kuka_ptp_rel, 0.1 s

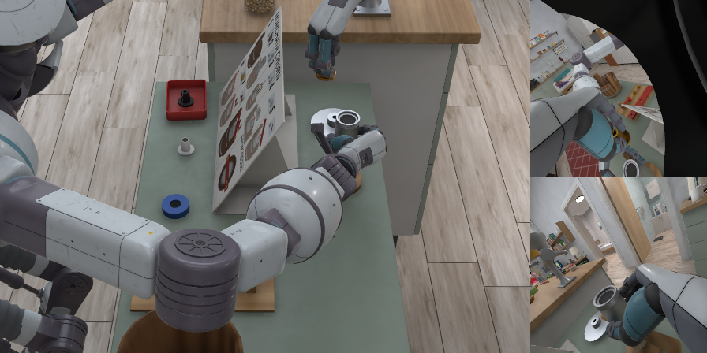R joints -46 142 64 100 126 -1 38, 800 80 898, -17 86 -49, 98 20 1, 41, tips 24 26 153, 30 87 154, 6 88 154. L joints 141 35 -90 77 138 -93 -75, 744 91 1089, -1 -2 -100, 56 83 -2, 9, tips 21 -42 152, 31 -73 154, 5 -71 154. Torso joints 292. Base. Camera 535 -1176 2013, 5 72 -70, 100 -7 0

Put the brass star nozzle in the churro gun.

R: PTP_REL {A1 -0.25, A2 0.01, A3 0.06, A4 -0.06, A5 -0.06, A6 0.03, A7 -0.07}
R: GRIP(26.5)
L: PTP_REL {A1 -1.72, A2 -0.89, A3 -0.23, A4 -1.69, A5 -1.12, A6 0.61, A7 -1.35}
L: GRIP(0.0)
SET_torso({t1 1.6})
